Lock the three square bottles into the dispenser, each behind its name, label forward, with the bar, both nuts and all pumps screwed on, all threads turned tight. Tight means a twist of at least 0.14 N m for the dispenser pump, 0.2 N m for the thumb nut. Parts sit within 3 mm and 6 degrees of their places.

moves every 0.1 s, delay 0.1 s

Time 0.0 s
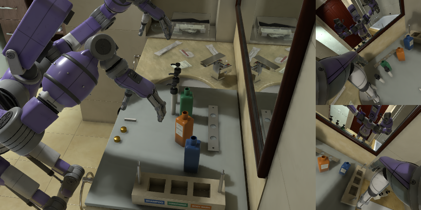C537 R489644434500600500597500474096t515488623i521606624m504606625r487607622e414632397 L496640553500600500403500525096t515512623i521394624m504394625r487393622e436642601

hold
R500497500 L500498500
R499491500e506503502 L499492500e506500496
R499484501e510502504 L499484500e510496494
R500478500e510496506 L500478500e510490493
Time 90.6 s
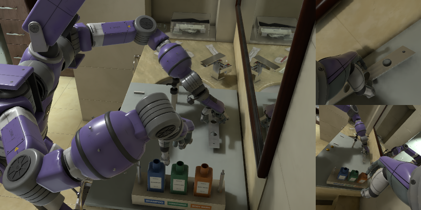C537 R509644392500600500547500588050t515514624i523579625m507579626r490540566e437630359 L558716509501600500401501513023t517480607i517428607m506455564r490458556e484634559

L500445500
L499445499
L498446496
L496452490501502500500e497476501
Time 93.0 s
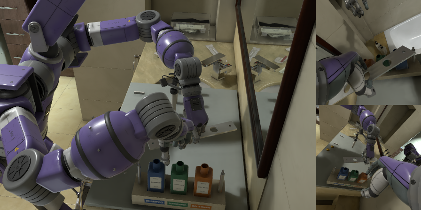C537 R509644392500600500547500588050t515514624i523579625m507579626r490540566e437630359 L525679439500600501480499598023t517480607i517428607m506455563r490458556e492623530

L484503465499519500500
L485505468499518500500e500511468
L485507469500518500500
L488509476500513500500
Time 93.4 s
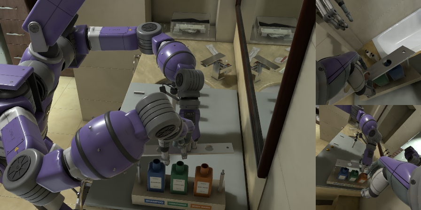C537 R509644392500600500547500588050t515514624i523579625m507579626r490540566e437629359 L518681425500600500507500600023t517480607i517428607m506455563r490458556e492629515

L492513484500506500500
L497510492
L499505497
L499501499
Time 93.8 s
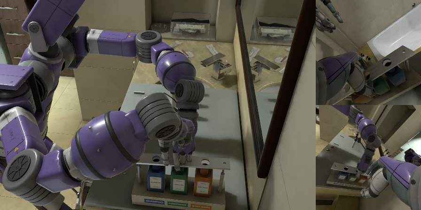C537 R509644392500600500547500588050t515514624i523579625m507579626r490540566e437630359 L516685420500600500512500599023t517480607i517428607m506455563r490458556e491632510

hold
hold
hold
L501499501500501501500
L500499502501502503500
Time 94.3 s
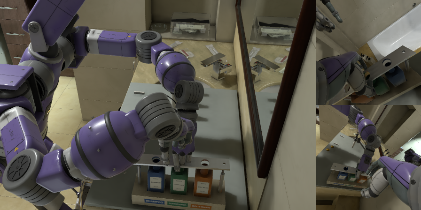C537 R509644391500600500547500588050t515514624i523579625m507579626r490540566e437630359 L516685420500600500513500599023t517480607i517428607m506455563r490458556e491632510

L500501502501502503500
L500503500
L500504500
L500505500
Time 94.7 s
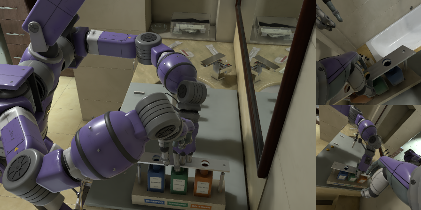C537 R509644391500600500547500588050t515514624i523579625m507579626r490540566e437630359 L516686420497600501515499599023t517480607i517428607m506455563r490458556e491634509

L500505500
L500505500
L500503500
hold
